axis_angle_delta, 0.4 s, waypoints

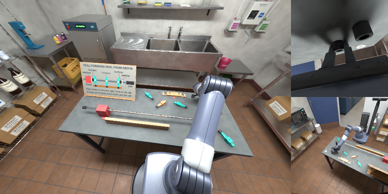R 615 -316 867, 1 -71 -70, 100 1 0, 23. Base. Head 8 48. Camera 20 164 1526, 66 9 -74, 14 -99 0

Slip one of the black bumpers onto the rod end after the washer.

position: -0.5 0.2 2.4; rotation: 0.71 -0.46 -0.53 0.5; gripper: 0.1
base: 0.0 0.0 0.0
